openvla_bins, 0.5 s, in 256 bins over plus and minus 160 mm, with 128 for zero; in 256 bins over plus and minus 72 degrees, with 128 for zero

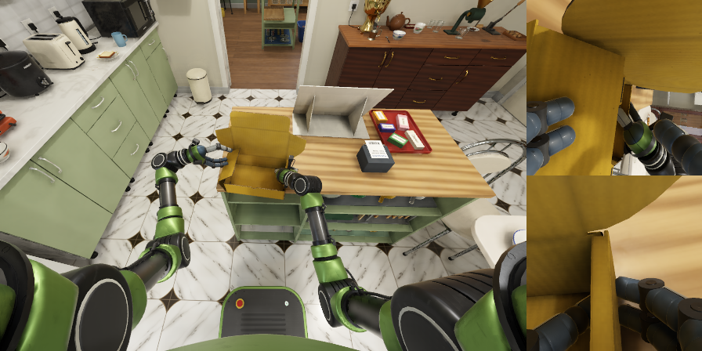R 109 -24 891, 11 -23 97, 99 12 -8, 3, tips 0 -13 145, 12 7 146, -12 7 146. L -152 -80 798, 89 -1 46, 39 -52 -76, 58, tips 0 38 145, 12 -38 147, -12 -36 146. Base. Head 0 54. Camera 745, 0 -58 -81

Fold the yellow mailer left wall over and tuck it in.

128 128 128 128 128 128 0 128 128 128 128 128 128 128 128 128 130 139 158 137 114 127 121 128 128 128 128 128 128 128 127 128 128 128 128 128 128
